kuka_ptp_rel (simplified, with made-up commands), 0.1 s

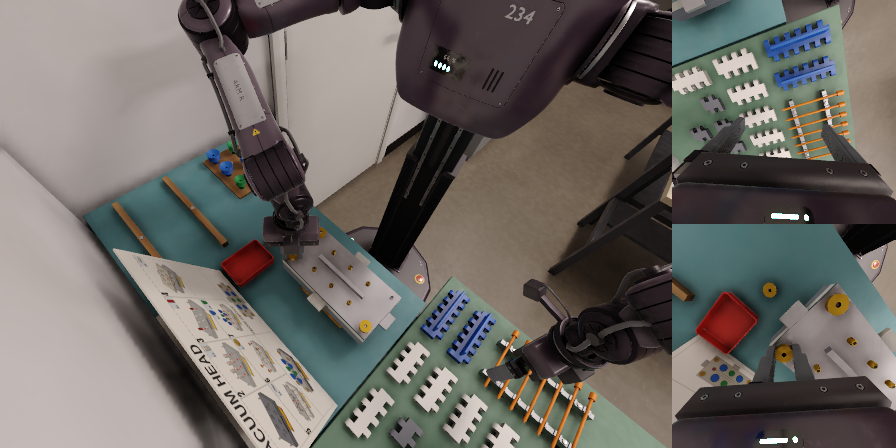R joints 71 40 -97 99 -74 -17 111, 428 -156 108, 0 0 -100, -60 80 0, 23. L joints 110 67 -131 113 -66 -2 -172, 401 330 182, 0 0 -100, -82 57 0, 110. Torso joints 873. Base. Camera 690 57 740, -51 -23 -83, -53 84 9

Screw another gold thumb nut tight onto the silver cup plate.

R: PTP_REL {A1 0.53, A2 -0.02, A3 -0.72, A4 0.04, A5 0.38, A6 0.37, A7 11.66}
R: GRIP(15.3)
